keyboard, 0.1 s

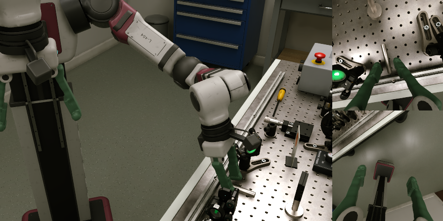R -201 315 482, 0 100 0, -96 0 -28, 100. L 152 557 596, 30 94 -16, -48 1 -88, 30. Camera 582, 1 53 85, 100 -1 0

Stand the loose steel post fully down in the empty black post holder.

L> f3
